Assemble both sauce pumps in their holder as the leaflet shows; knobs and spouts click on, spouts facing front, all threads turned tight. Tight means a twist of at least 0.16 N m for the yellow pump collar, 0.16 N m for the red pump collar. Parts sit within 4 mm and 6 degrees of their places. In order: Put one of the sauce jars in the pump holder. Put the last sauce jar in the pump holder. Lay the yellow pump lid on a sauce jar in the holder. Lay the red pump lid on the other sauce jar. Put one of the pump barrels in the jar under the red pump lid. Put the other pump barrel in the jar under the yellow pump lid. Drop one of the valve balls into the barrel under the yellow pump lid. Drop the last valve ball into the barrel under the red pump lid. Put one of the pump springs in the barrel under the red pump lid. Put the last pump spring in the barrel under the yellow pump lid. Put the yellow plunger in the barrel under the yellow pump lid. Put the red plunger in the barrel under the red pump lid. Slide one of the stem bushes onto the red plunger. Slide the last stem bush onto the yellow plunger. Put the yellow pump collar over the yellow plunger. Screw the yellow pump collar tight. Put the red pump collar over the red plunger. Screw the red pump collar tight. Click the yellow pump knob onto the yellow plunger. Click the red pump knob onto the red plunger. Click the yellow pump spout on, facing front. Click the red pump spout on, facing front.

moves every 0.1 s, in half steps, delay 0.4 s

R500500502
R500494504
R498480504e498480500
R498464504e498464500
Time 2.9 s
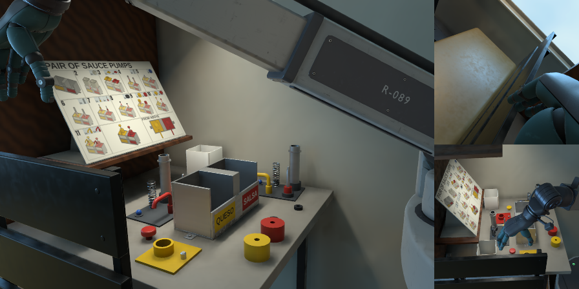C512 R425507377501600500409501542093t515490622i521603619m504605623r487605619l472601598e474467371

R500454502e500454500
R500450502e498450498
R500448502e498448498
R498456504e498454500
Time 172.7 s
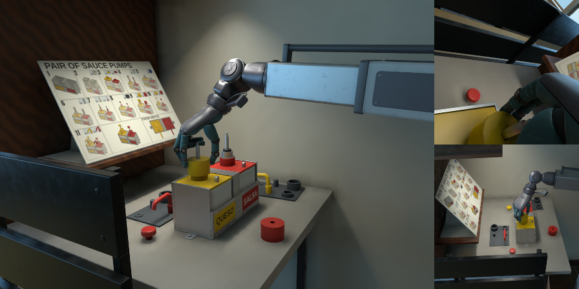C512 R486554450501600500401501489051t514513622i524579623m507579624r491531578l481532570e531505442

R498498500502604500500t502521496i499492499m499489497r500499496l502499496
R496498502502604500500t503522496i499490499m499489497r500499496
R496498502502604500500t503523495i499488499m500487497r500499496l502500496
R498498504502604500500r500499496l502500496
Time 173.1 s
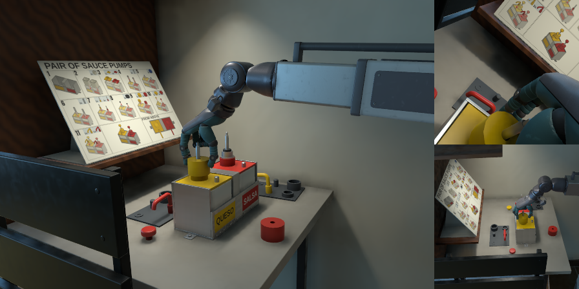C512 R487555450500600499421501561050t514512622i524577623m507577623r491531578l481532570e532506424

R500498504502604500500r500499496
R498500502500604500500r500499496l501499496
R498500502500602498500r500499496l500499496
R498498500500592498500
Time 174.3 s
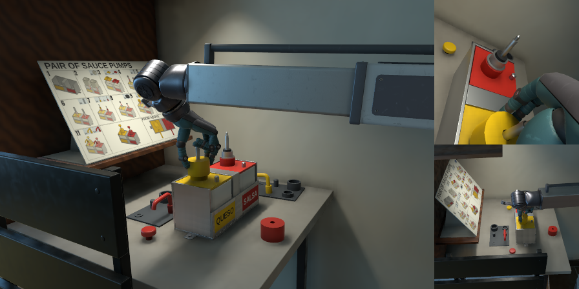C512 R487555450500600500585500553047t514515622i524576623m507577623r492528566l483531557e488505421

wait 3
R500498502500504500500t502512498i499494499m500493498
Rt499500500i500499500m500501500r500500501
Rt500499500i500501500r500500501
R500498500500496500500r500500499
R500498500500490500500t501499500i500501500m500501500r500500499
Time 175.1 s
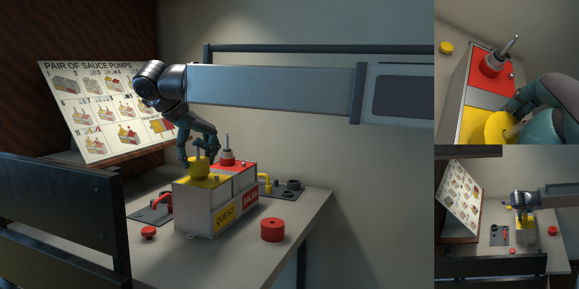C512 R487555450500600500585500552047t514514622i524577623m507577623r492528565l483531556e488505421

R500498502500484500500t500499500
R500498502500466500500t500495500i500505500m500505500r500500501
R500500500500444500500t500494499i500507500m500507499r500500503l499501504
R500500500500420500500t501496499r500502509l499500505
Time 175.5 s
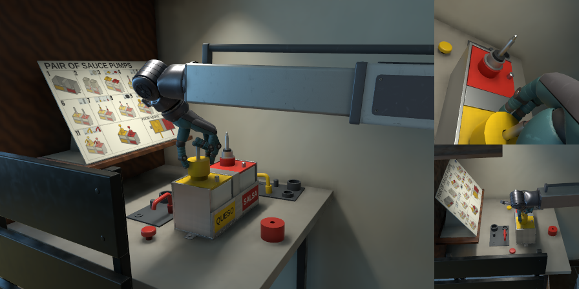C512 R487555450500600500585500553051t514513622i524579623m507579623r492528565l483531557e488505421

R500500502500402500500t501500500m500503500l500500507
R500500502500396500500t500502500i499501500r500502507l500500510
R500500500500394500500r499502504l500501508
R500500500500394502500r499501503l500501506
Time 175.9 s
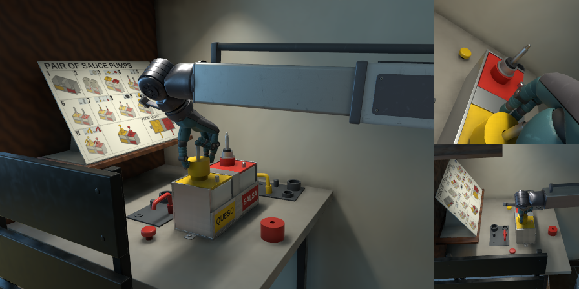C512 R487554450500600500569500573059t514508622i524583623m507583623r492528567l483532557e493505417

R502500500500394502500t500501500
R500500500500394502500
R500500502500396502500
R500500502500396502500
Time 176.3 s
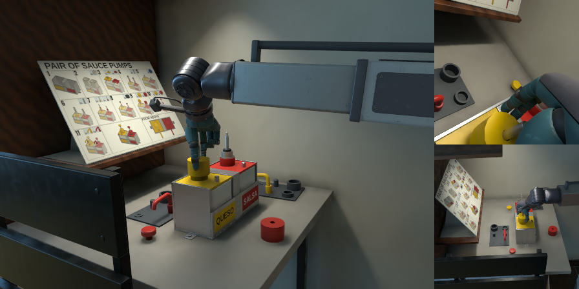C512 R487555450501600499499501600062t515509622i524586623m507586623r492531576l482532568e512505411

R498500502500396502500
R498498502498394502500
R498498502498394500500
R498500500498402500500
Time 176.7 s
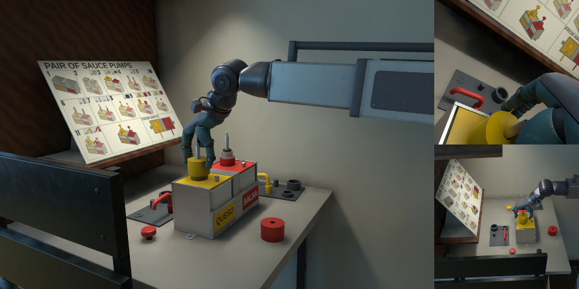C512 R487555450501600500427501569061t515510622i523586623m507586623r491531578l482532570e530506419

R498500500496416500500
R498498502496438500500
R498500502498460500500
R500500500498480500500
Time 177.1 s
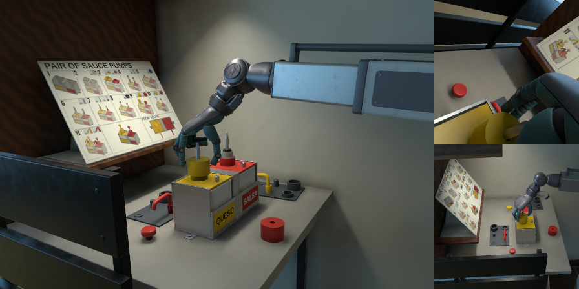C512 R487554449501600501401501488061t515510622i523586623m507586623r491531578l482532570e531505441

hold
hold
hold
hold
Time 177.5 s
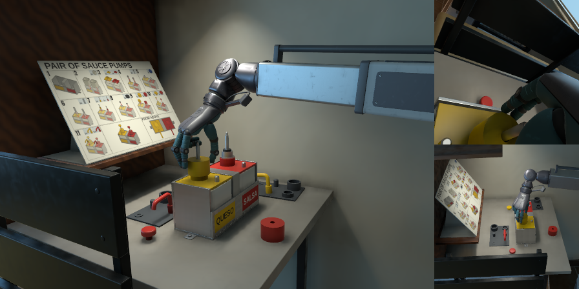C512 R486554449499600501414500449061t515510622i523586623m507586623r491531578l482532570e527505450

hold
R500502500
hold
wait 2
Rt500503500i500496500m500496500
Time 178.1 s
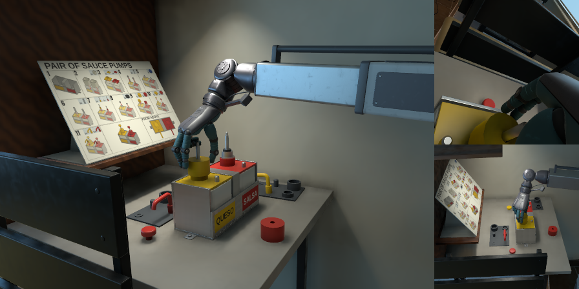C512 R486554449499600500414499448061t515510622i523586623m507586623r491531578l482532570e527505450

Rt500504500i500494500m500495500
R498500502500502498500i500494500m500495500
Rt500498500i500494500m500495500
R500500500500504500500t500498500i500495500m500495500
R500500500500506502500i500495500m500494500
R500500500500512500500i500495500m500494500
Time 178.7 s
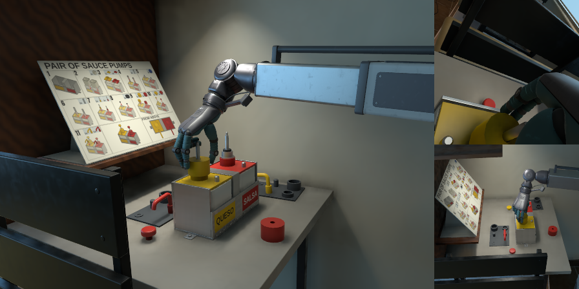C512 R487554449500600500414500448055t515511622i523581623m507582623r491531578l482532570e527505450

R498500502500522500500i500501500m500494500
R498500502500544500500t500504500i500499500m500497499
R500500502500566500500t501513499i499495500m499494498r501499496l501500498
R500500502500584500500t501520497i499490499m499490497l501499496
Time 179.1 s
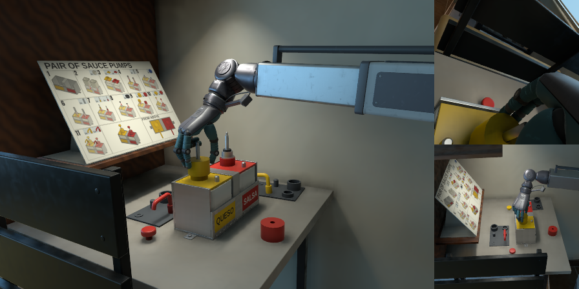C512 R486554449500600500411500454051t515510622i524576623m507576623r491531578l482532570e528505448

R500500502502598502500t502519496i499489498m499488496r500499496l502499496
R500500502502602502500t502521496i499485498m500484496r500499496l502499496
R500500500500604502500t501521496r500499496l501500496
R498500500500604500500r500499496l501499496
